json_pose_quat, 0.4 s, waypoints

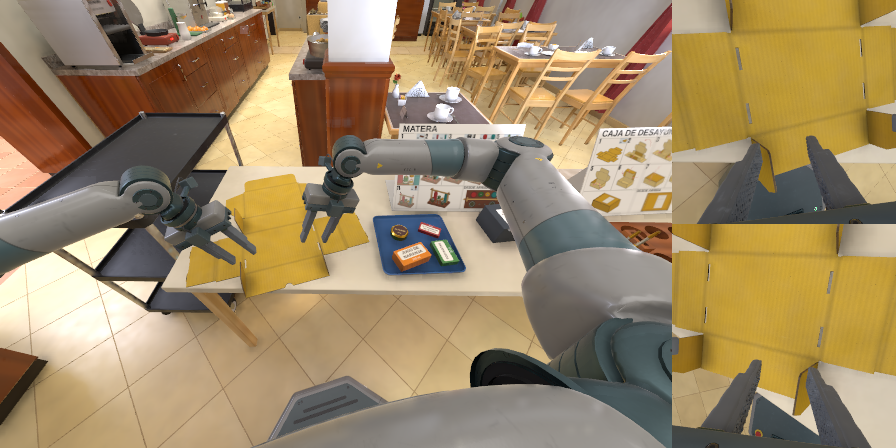R 535 -69 102, 0 36 -93, 2 -93 -36, 54. L 531 131 101, 1 -35 -94, 2 -93 35, 53. Base. Head -15 48. Camera 131 -21 606, 64 -18 -74, -27 -96 0
{"right": {"position": [0.535, -0.069, 0.102], "rotation": [0.183, -0.983, -0.010, -0.001], "gripper": 0.054}, "left": {"position": [0.531, 0.131, 0.101], "rotation": [0.180, 0.984, 0.013, 0.004], "gripper": 0.053}, "base": [0.000, 0.000, 0.000], "head": [-0.268, 0.836]}

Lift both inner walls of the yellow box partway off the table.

{"right": {"position": [0.590, -0.172, 0.091], "rotation": [0.094, -0.995, -0.012, 0.000], "gripper": 0.064}, "left": {"position": [0.581, 0.236, 0.089], "rotation": [0.089, 0.996, 0.014, 0.000], "gripper": 0.065}, "head": [-0.266, 0.836]}
